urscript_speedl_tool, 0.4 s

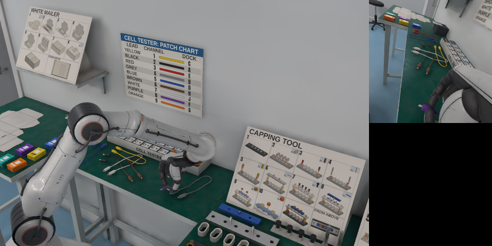R -78 951 1175, -20 97 -11, -49 0 87, 0, tips 25 52 154, 26 79 157, 9 64 89, -14 60 80, -31 59 72. Base. Camera 983, 0 49 87, 100 1 0

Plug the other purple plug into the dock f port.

speedl(in_tool([0.001, 0.004, -0.001, 0.00, 0.00, 0.00]), a=5)
rq_move(255)
set_thumb([0.000, 0.000, 0.000])
set_index([0.000, 0.000, 0.000])
set_middle([0.000, 0.000, 0.000])
set_ring([0.000, 0.000, 0.000])
set_little([0.000, 0.000, 0.000])
set_base([0.000, 0.000, 0.000])
